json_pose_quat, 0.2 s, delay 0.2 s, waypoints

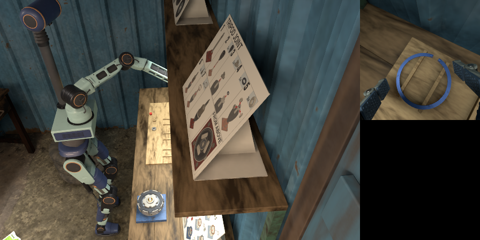R 727 275 850, 36 30 -88, 63 -77 0, 127. Base. Camera 434 -1378 2135, 9 75 -65, 99 -14 -2
{"arm": {"position": [0.727, 0.275, 0.850], "rotation": [0.080, -0.914, -0.328, -0.227], "gripper": 0.127}, "base": [0.000, 0.000, 0.000]}

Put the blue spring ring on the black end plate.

{"arm": {"position": [0.728, 0.274, 0.840], "rotation": [0.080, -0.914, -0.327, -0.228], "gripper": 0.126}}
